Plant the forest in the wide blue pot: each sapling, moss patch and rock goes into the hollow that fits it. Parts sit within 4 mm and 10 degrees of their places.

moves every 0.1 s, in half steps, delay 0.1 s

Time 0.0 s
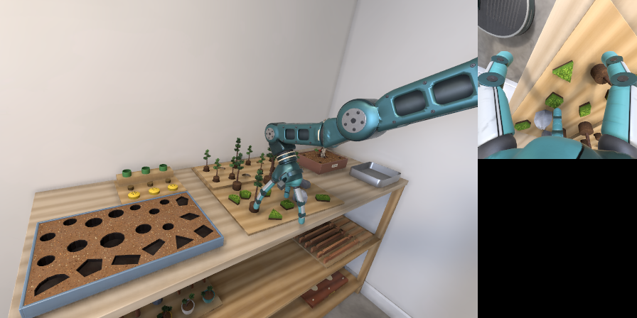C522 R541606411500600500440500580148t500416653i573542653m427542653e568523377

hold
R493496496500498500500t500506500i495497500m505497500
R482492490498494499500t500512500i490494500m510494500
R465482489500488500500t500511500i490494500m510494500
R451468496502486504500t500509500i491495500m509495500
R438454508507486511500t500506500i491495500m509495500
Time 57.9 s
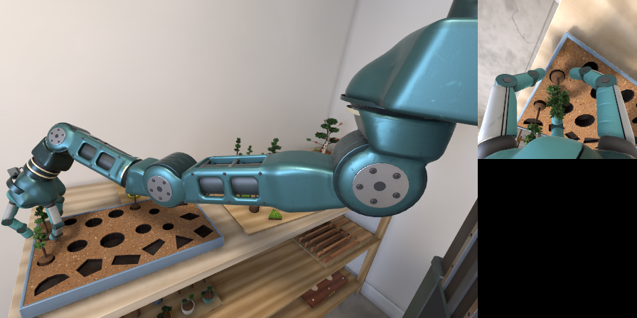C522 R387606363492600504583505556046t500469653i527516653m473516652e469557350

R500480500
R500474500
R500460500
R500446500
R500428500
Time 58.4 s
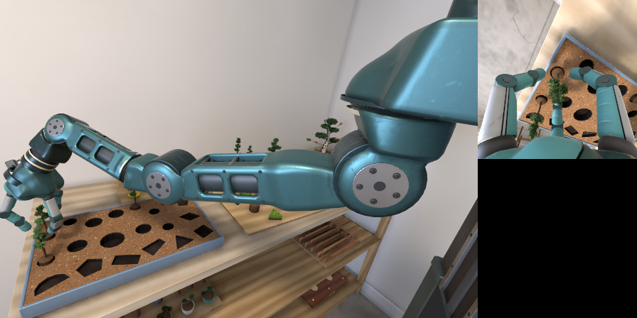C522 R387600363492600504583505556046t500469653i527516653m473516652e468555350

R502414501t500497500i503501500m497502501
R506416505498502499500t500495500i504502500m496502501
R511430514500504497500m496502500
R526450531500510497500
R541466548497516497500
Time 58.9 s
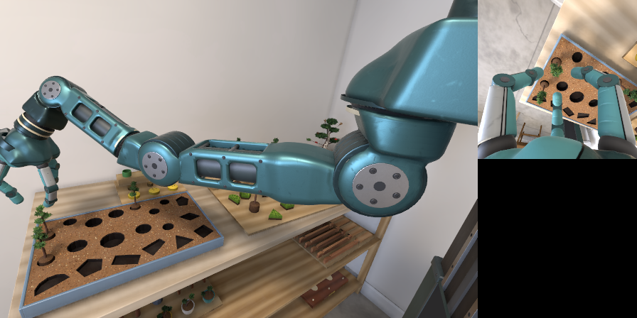C522 R388581364492600504583504555053t500464653i530518653m470517653e466545351

R560482566497522497500
R572486576497526497500
R581492581497528497500
R584490581497530500500
R585492579497530500500
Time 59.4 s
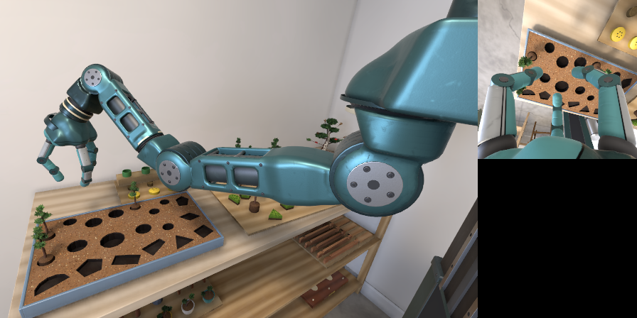C522 R403575380494600503592504538055t500464653i531518653m469518652e472555361

R585494579497530500500
R584494581498528499500
R584496581498528499500
R585496579498530499500
R586496578497530500500
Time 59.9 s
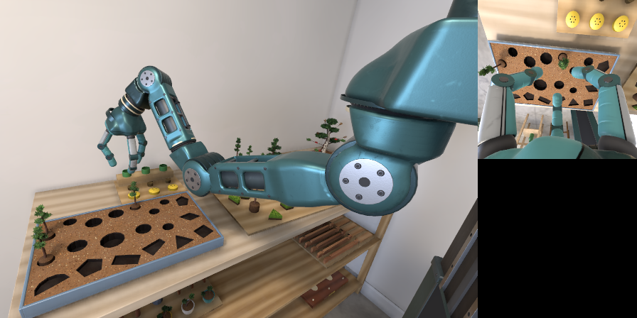C522 R425573400494600502599506513055t500464653i531518653m469518652e483563373

R585494579497530500500
R586496578498528499500
R586496578500528500500
R586496578500530500500
R588496576499530502500
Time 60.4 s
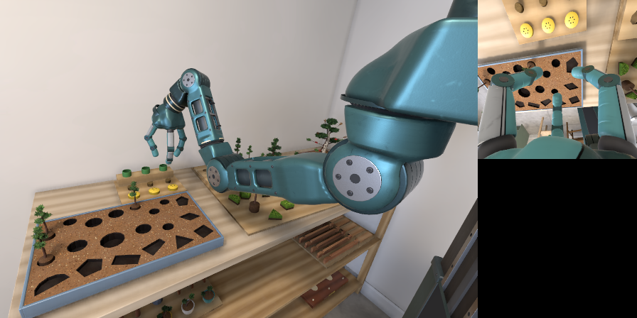C522 R448572420494600502599506487055t500464653i531518653m469518652e496567384

R589494574498530499500
R590494573498528499500
R593494570498528499500
R594494565500528497500
R596494562498528496500
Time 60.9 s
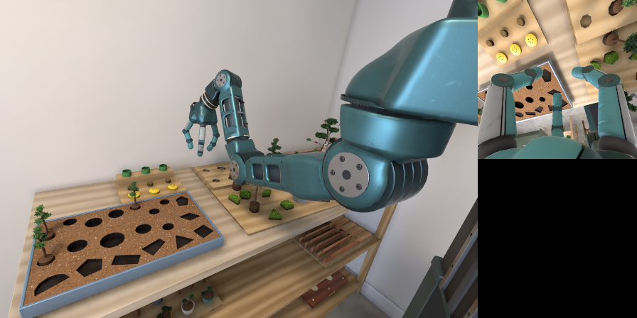C522 R471571439494600502592506461055t500464653i531518653m469518652e510566394

R600498558498528496500
R599504552498528496500
R590510544499524494500
R575514535499520494500
R555514524498514496500
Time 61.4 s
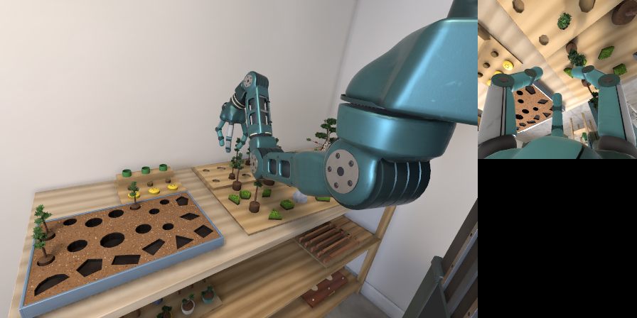C522 R496571453498600501580503440055t500464653i531518653m469518652e524564400

R537510515498510496500
R518506507
hold
hold
hold
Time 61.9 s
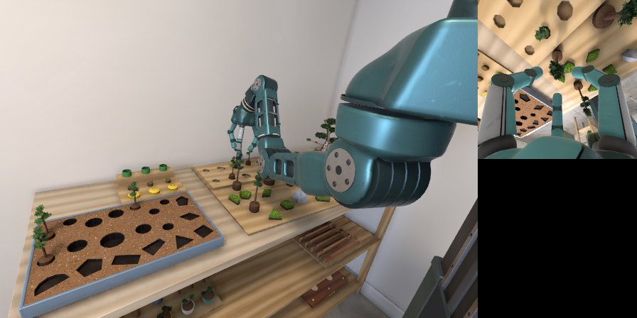C522 R505574456500600500576500434055t500464653i531518653m469518652e528565401

R500512500
R500526500
R500542500
R500554500
R500570500
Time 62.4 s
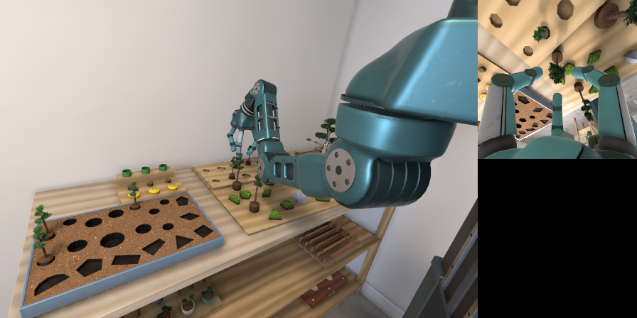C522 R505578456500600500576500435055t500464653i531518653m469518652e528568400

R500580500t500503500i497498500m502499500
R500576500t500509500i492496500m507496500
R500566500t500513500i489494500m510494500
R500548500t500513500i489494500m510494500
R500534500t500513500i489493500m510494500
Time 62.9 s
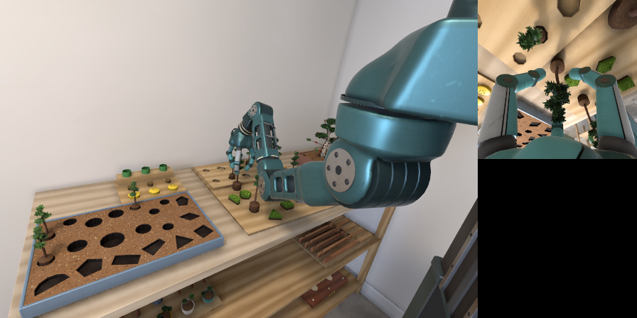C522 R505597456500600500576500435042t500472653i525515653m474515652e530579394

R500518500t500506500i495497500m510494500
Rt500505500i495497500m504497500
Rm504497500
Rt500505498i494497497m503498498
Rt500503500i497498500m502499500
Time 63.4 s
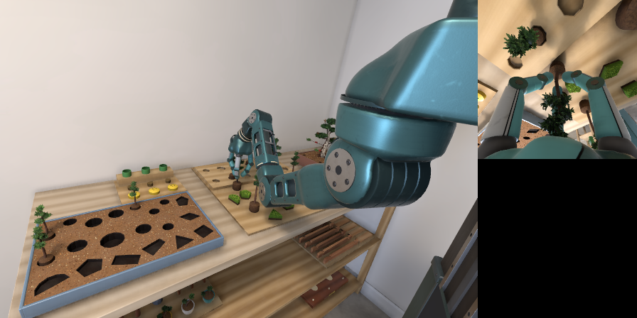C522 R505601456500600500576500435017t500484653i515509653m485509653e530582392

Rt500505500i495497500m504498500
Ri497498501
Rt500505500i495497500m504498500
Rt500505500i495497500m504497500
Rt500501500i495497500m504497500
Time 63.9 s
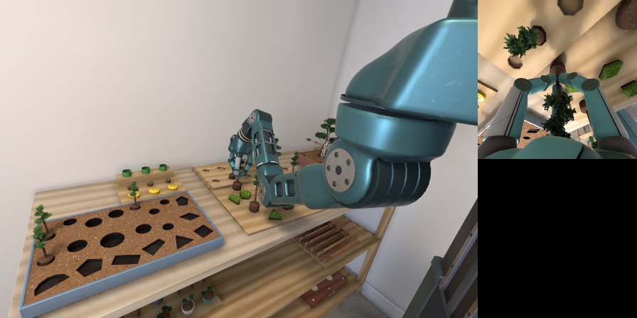C522 R505601456500600500576500435006t500490653i509505653m489506653e530582392

Rt500503498i496498497m504498497
Rt500506496i492495494m508495495
Rt500510494i489494491m511494492
Rt500509495i489494493
Rt500508496
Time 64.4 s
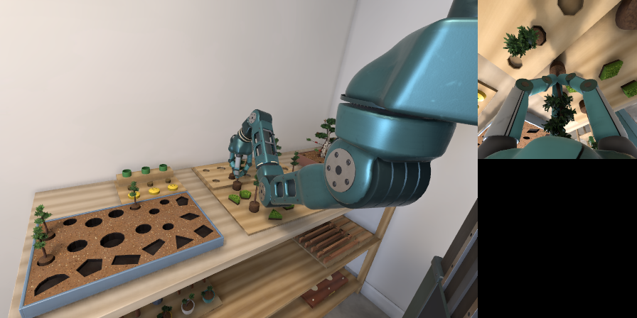C522 R505601456500600500576500435002t500491652i508504652m490506652e530582392

hold
hold
R498484499
R497468497
R488456490500496503500
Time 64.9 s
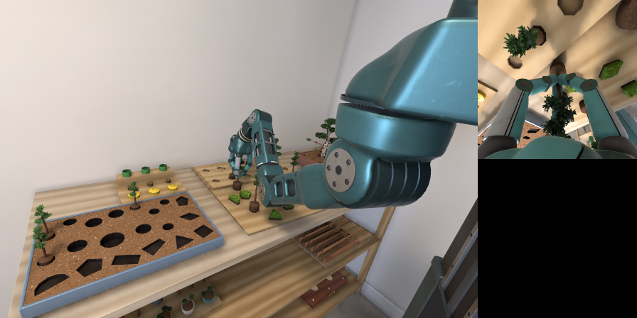C522 R505601456500600500576500435002t500491652i508504652m490506652e530581392

R475454480500490503500
R456464462497484503500
R437474447497478503500
R422482434498474506500
R414484425498472506500
